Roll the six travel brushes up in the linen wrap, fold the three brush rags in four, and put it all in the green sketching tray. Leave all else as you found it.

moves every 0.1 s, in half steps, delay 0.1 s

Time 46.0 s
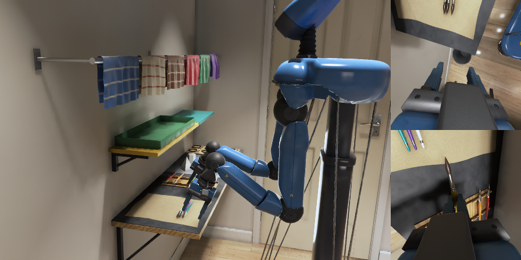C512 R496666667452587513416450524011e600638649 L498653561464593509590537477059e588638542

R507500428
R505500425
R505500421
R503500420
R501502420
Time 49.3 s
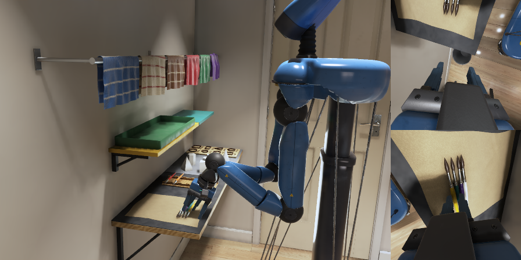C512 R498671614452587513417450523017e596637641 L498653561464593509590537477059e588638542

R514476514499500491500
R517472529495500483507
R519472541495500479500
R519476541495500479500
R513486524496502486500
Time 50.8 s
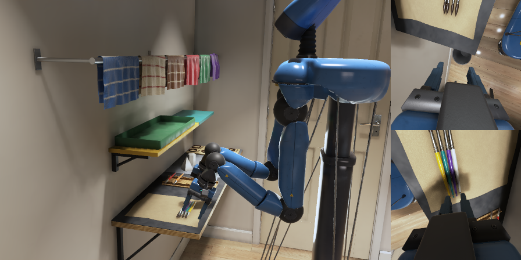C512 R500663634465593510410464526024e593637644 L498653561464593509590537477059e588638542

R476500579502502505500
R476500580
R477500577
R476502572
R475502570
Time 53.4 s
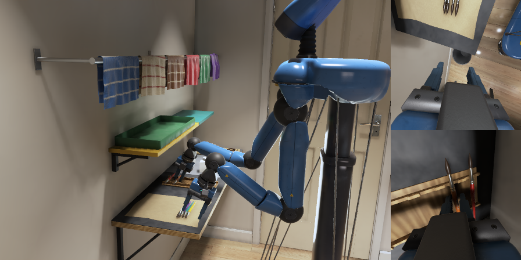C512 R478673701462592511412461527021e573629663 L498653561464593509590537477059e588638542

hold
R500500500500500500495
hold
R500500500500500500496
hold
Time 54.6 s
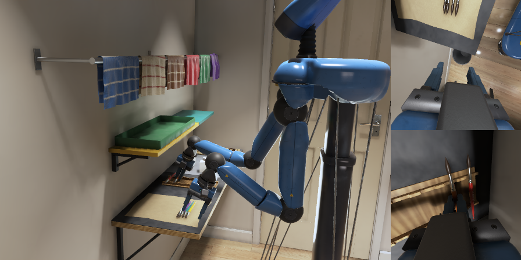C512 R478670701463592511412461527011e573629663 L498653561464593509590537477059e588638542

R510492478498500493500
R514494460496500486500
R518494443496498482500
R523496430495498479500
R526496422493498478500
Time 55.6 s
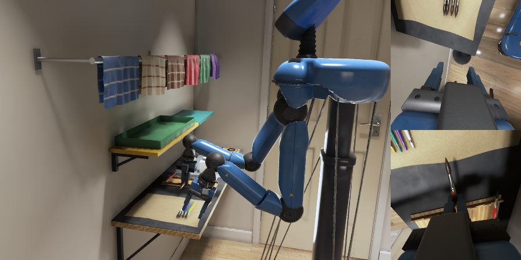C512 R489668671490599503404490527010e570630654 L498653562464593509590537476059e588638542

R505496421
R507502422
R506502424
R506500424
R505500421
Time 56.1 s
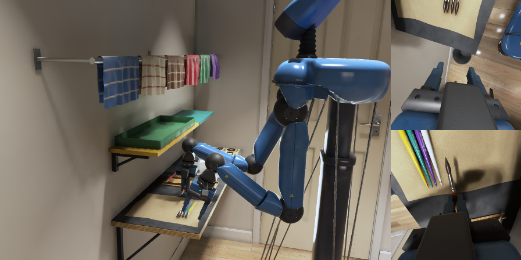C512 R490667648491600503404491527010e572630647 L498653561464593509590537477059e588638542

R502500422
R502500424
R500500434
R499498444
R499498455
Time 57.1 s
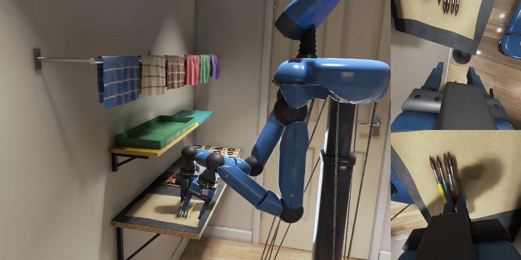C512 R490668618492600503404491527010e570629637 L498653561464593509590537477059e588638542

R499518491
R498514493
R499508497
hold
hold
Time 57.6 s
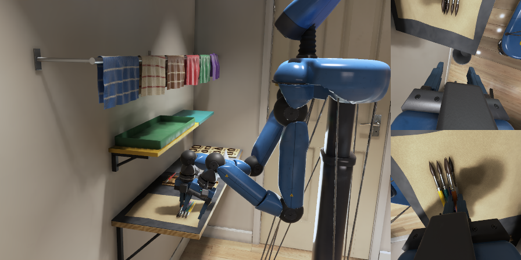C512 R489672616491600502404491527010e570629636 L498653561464593509590537477059e588638542

R500498500500500500510
R500500500500500500507
hold
hold
hold
hold
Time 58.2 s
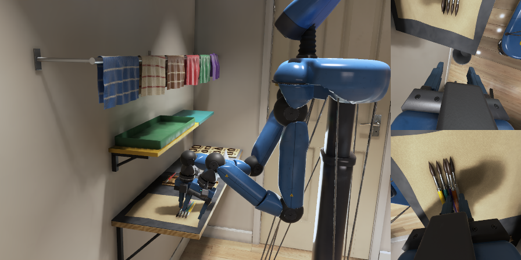C512 R489672616491600502404491527017e570629636 L498653561464593509590537477059e588638542

hold
hold
R501490498
R503482499
R503478499
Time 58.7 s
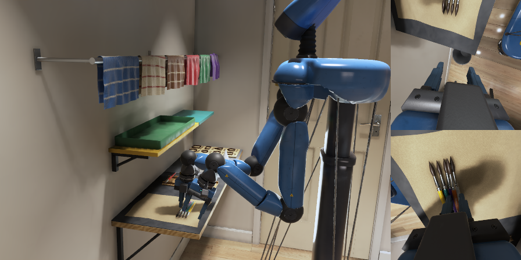C512 R489672616491600502404491527017e569629636 L498653561464593509590537477059e588638542

R504478501502500501503
R506478508502500507500
R508480518504500512504
R511478529505500521500
R511478534508498526507
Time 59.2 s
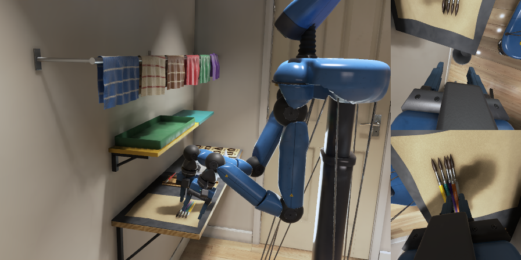C512 R490666618486599504405486527017e572630637 L498653561464593509590537477059e588638542

R512482532508500524500
R510486527506500519500
R505492515502500511500
hold
R500500500
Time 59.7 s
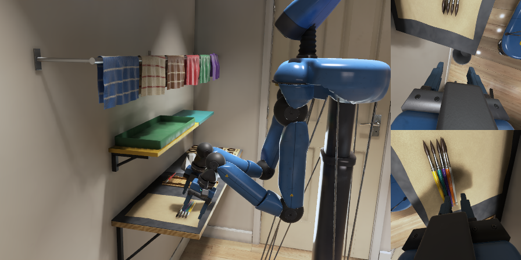C512 R493661625467594509409466525024e584634640 L498653561464593509590537477059e588638542

hold
R499500504
R498504518501500503500
R497508537502500507500
R496512554503500510500
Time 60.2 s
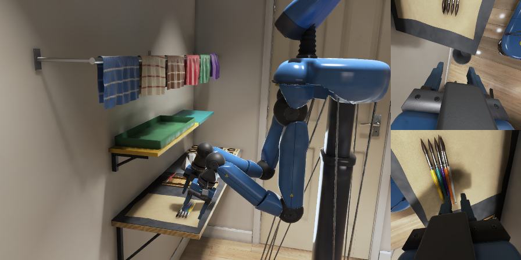C512 R493662627467594509410465525024e584635641 L498653561464593509590537477059e588638542

R495514562504500512497
R493514568504498514500
R493514574504498514500
R490512575504500512500
R489510573504502512500
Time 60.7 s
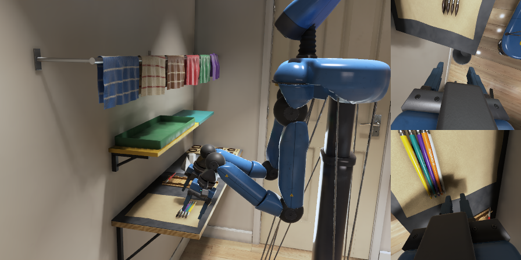C512 R491666645456589511414455523021e593637646 L498653561464593509590537477059e588638542

R488508570505502510500
R487506567504500508500
R482502564502500507500
R475500563502502505500
R471498564502502505500
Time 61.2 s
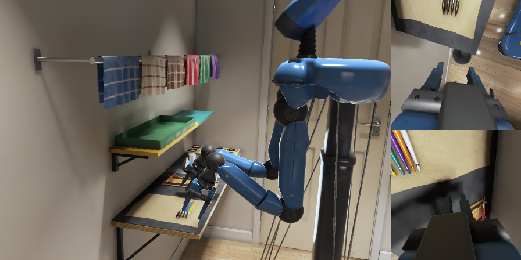C512 R487668664448585514418447522021e594637649 L498653561464593509590537477059e588638542

R464498566
R459498566501502503500
R458498566501502504500
R458498564501502504500
R460498560
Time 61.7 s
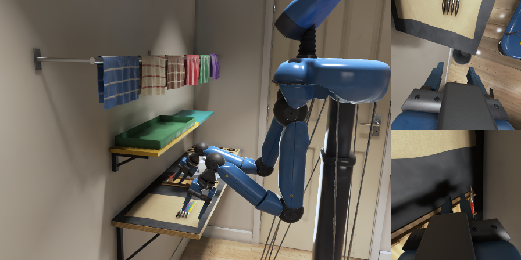C512 R476668682446582516421443523021e584635654 L498653561464593509590537477059e588638542

R463498555501500503500
R469498551
R476500543501502503500
R483500534502502501500
R492504527499500496500
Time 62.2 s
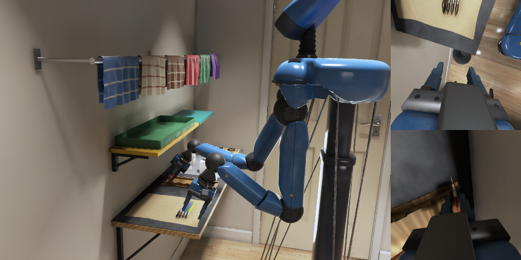C512 R467668697444581517422442523021e574630660 L498653561464593509590537477059e588638542

R498510523498500489500
R502516518495500483500
R504518514493500478500
R502518511495500479500
R501514509495500483500
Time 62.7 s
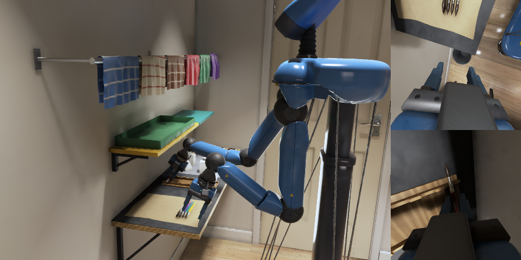C512 R466671703454588514416452525021e567626665 L498653561464593509590537477059e588638542

R502508505
hold
hold
hold
R500502500500500500494
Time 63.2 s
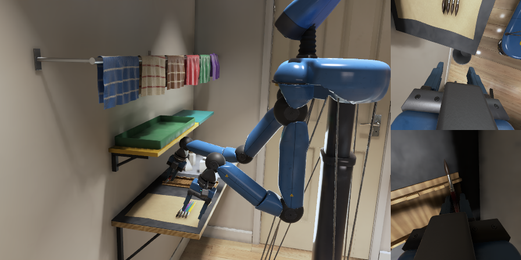C512 R466673704461591512413459526021e563623667 L498653561464593509590537477059e588638542

hold
hold
hold
R500498500500500500494
hold
R500500500500500500497
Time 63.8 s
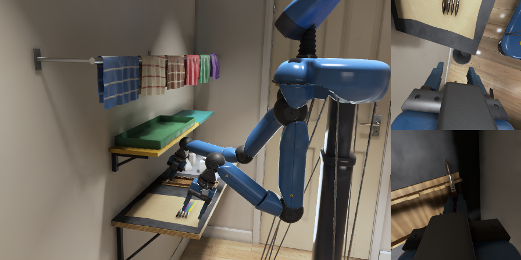C512 R466673704461591512412459526011e563624667 L498653561464593509590537477059e588638542

hold
R500498500500500500497
R500498500500500500497
R500498500500500500497
hold
R500500500500500500497
R500498500501500503500
R500490500503500510500
R500482500505498517500
R500480500506498519500
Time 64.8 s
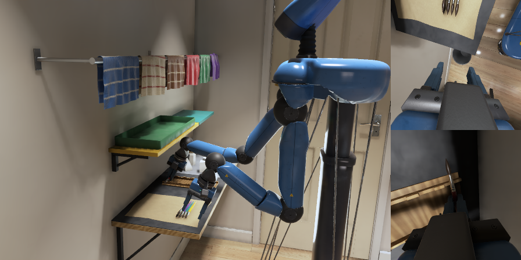C512 R466672704458590512414456525010e564624666 L498653561464593509590537477059e588638542

R503480497507498517500
R510484489
R519490477501500504500
R531494462
R540496448
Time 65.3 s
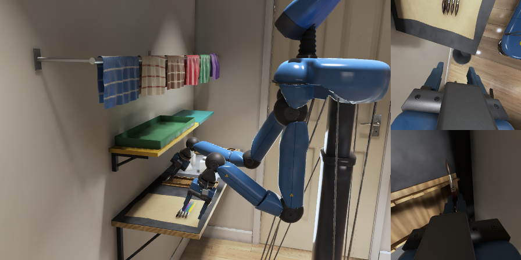C512 R468668702447584515419445522010e572629662 L498653561464593509590537477059e588638542

R542496434
R548496426
R547496421
R543498420
R539498420
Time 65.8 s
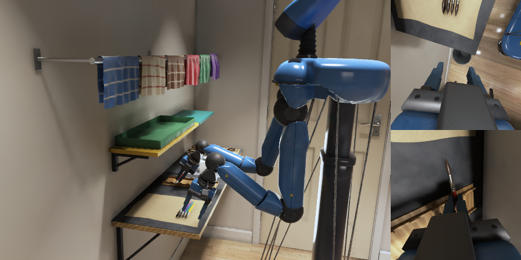C512 R481666684447584516420445522010e587635654 L498653561464593509590537477059e588638542

R533498425
R526500427498500495500
R521500425497500490500
R516500419495500485500
R518500413494500481500
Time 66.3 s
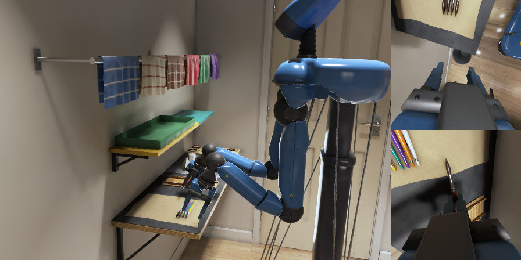C512 R490666662450585515418448523010e596637648 L498653561464593509590537477059e588638542

R517500411492498476500
R518502409491500471500
R515500410491500471500
R513500416491500471500
R510500423492500474500
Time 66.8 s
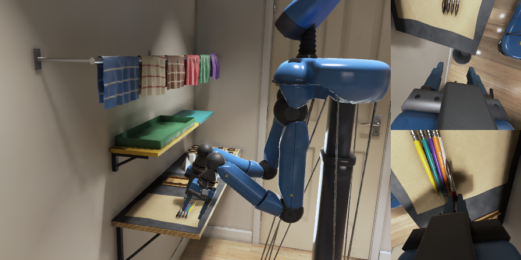C512 R494666637471595509408470526010e586635644 L498653561464593509590537477059e588638542

R505500432493498478500
R502500446493500483500
R500500458496500488500
R498504470
R495510477
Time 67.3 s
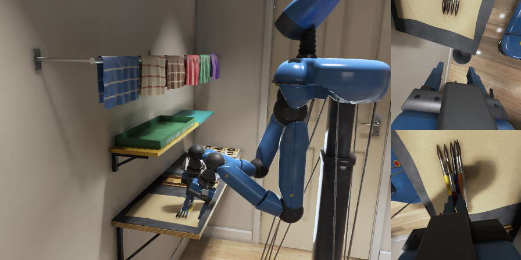C512 R496667620490599504404489527010e576632638 L498653561464593509590537477059e588638542

R494516481
R495520485
R498520489
R499516491
R499510496
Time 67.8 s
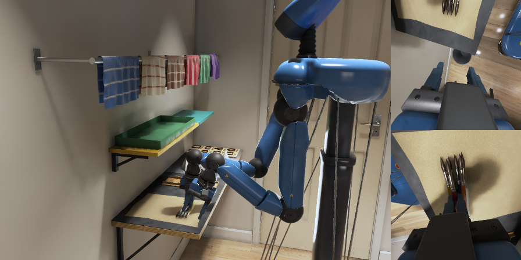C512 R495671615490599504404489527010e575631637 L498653561464593509590537477059e588638542

hold
hold
R500498500500500500506
hold
hold
hold
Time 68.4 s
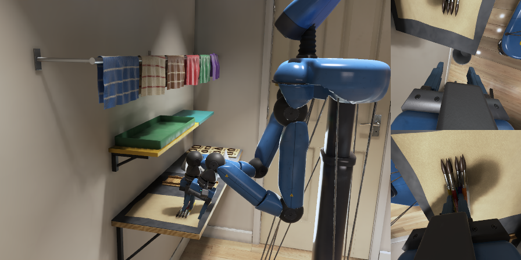C512 R495672614490599503404489527016e575631636 L498653561464593509590537477059e588638542

hold
hold
R500490500
R502480501
R503474499
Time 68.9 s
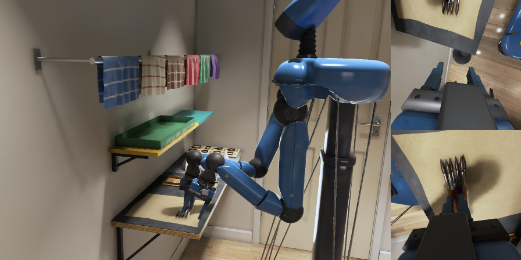C512 R495671614490599503404489527016e575631636 L498653561464593509590537477059e588638542

R506474502500500500512
R514474515501500504500
R525478530503500510524
R530480536504500514500
R530482536502500513500
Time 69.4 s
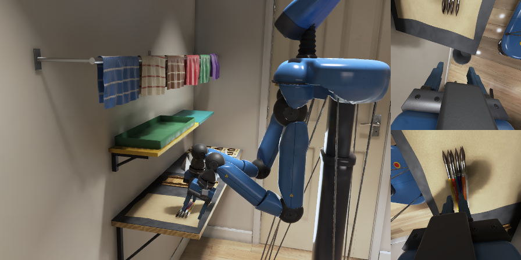C512 R499664619485599505405484527022e578632638 L498653561464593509590537477059e588638542

R519490524502500507500
hold
hold
hold
hold
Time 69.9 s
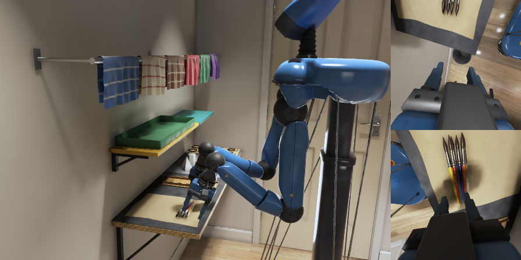C512 R502662623480598505406479526040e585635640 L498653561464593509590537477059e588638542

hold
hold
R500502500 L500500500
Re504492501 Le507490498
Re506484502 L500502500e511480498
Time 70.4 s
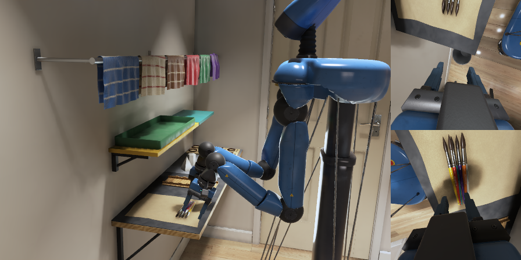C512 R502663623480598506406479526040e585635640 L498653561464593509590537477059e588638542

Re508478503 Le514474496
Re509476503 Le516470497
Re509470503 Le516466497
Re511466504 Le516462497
Re511464504 Le516460497
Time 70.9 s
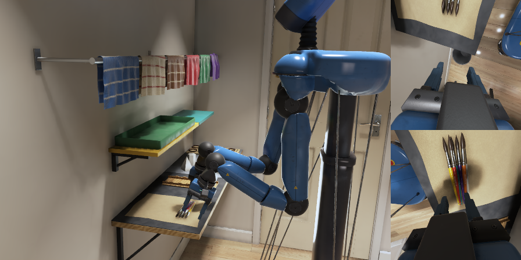C512 R502662623480598506406479526040e587628641 L498653561464593509590537477059e591631541

Re509462503 Le516458497
Re508462503 Le514458496
Re508462503 Le513458498
R500500500e508462503 Le511460498
Re506464502 Le509462499
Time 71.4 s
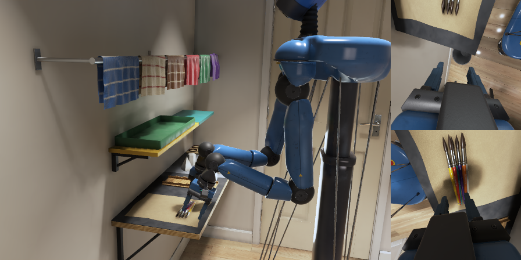C512 R502663623480598506406479526040e589618642 L498653561464593509590537477059e595619540

Re504468501 L500498500e507466498
R500498500e504474501 Le504472499
Re502480501 Le504478499
hold
Re502492501 L500498500e502492501
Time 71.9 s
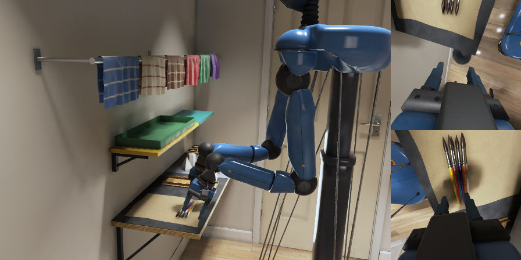C512 R502663623480598506406479526040e590610642 L498653561464593509590537477059e597610540

hold
hold
hold
hold
R487502489498500493509
R474506478496500486518
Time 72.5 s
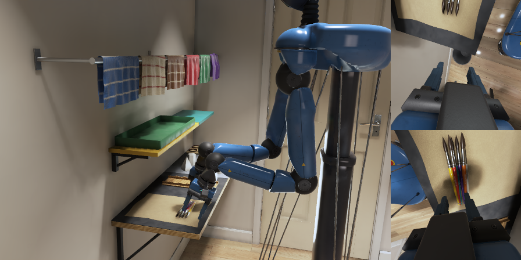C512 R502663623480598506406479526040e590609642 L498653561464593509590537477059e597609540

R463508472493502483500
R460512469494502481526
R467512473495500483500
R480512480496500488500
R489516490
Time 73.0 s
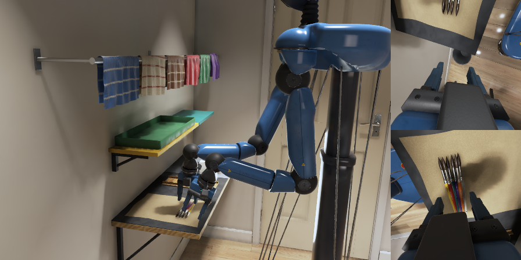C512 R493666616496600501404495528066e572602637 L498653561464593509590537477059e597609540

R497522497
R499526497
R499530497
R498526499
R500520500
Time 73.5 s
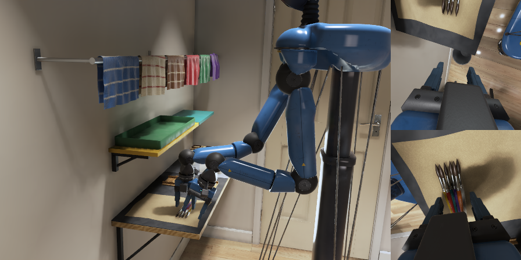C512 R491672614498600500404498528066e568600636 L498653561464593509590537477059e597609540

R500510500
hold
hold
R500500500500500500497
hold
R500500500
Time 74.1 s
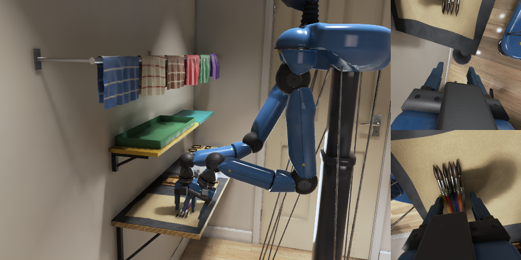C512 R491675614498600500404498528066e567600635 L498653561464593509590537477059e597609540

hold
R502500501
R502500501501500498497
R500500500
R498500499500500500497
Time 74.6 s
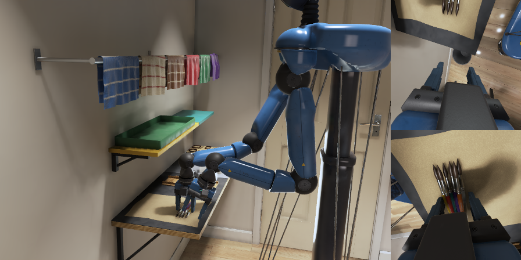C512 R491675614499600500404499528060e567600635 L498653561464593509590537477059e597609540

hold
R500500500500500500497
hold
R500498500500500500497
hold
